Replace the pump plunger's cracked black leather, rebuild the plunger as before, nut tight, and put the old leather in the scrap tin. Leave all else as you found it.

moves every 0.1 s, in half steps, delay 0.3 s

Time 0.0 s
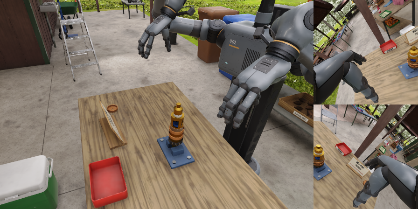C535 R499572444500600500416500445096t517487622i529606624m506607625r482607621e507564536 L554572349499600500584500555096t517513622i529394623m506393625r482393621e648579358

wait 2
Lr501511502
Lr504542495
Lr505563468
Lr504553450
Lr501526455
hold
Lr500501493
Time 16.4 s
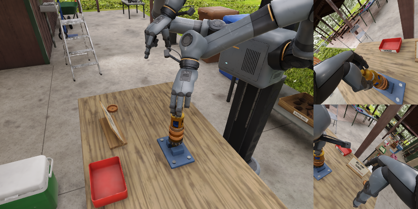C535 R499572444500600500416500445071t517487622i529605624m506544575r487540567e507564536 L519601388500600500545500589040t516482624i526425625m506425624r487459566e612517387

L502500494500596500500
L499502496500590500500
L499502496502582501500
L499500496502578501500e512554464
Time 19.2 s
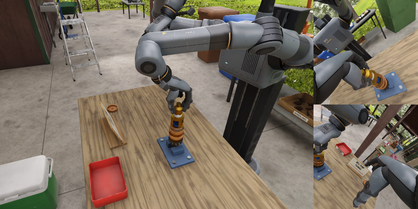C535 R499572444500600500416500445071t517487622i529605624m506544575r487540567e507564536 L519601387499600500412499453022t517472623i525434624m506433624r487459565e579543398

L502500501500430500500t504476492i499512497m500512496e538514436
L502502501502404501500t503479493i499511497m500510497r500500497e561514413
L500502500502396501500t503483495i499509498m500508498e581514406
L500502500500394500500t502486496i499507498m500506498r500499497e593518407
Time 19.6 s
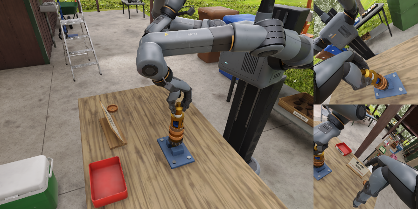C535 R499572444500600500416500445071t517487622i529605624m506544575r487540567e507564536 L519601387499600500428500430022t516472623i525434624m506433624r487459561e583545391

L500502500500394500500t502488497i500506498m500505498e605518416
L500500500499394502500t501490498i500505499m500505499r500499498
L501500498499394502500t502489497i500506498m500506498r500499498
L501500498501394502500t502484496i499509498m500508498
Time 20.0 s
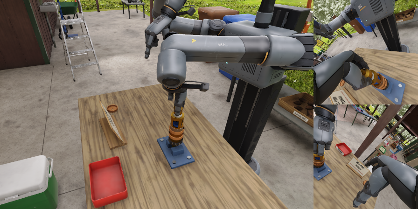C535 R500572444500600500416500445071t517487622i529605624m506544575r487540567e507564536 L519601387500600500488500401022t517472623i525434624m506433624r487459559e596547376

L501500498501394502500m500508497e586448494
L500500500499400502500t501482495i499510498m500509497
L500500500500410500500t501483495
L498500499502418501500t501485496i499509498m500507498e529436532
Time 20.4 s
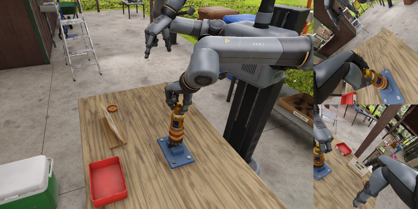C535 R500572444500600500416500445071t517487622i529605624m506544575r487540567e508564536 L519601387499600500569500427023t517472623i525433624m506433624r486458556e621541366

L498498499501424502500t501487497i499507498
L500498500499428502500t501488497m500506498
L500500500500430500500t501490497i500506498m500505498e494450540
L500500500501424498500t501491498i500505499e490484514
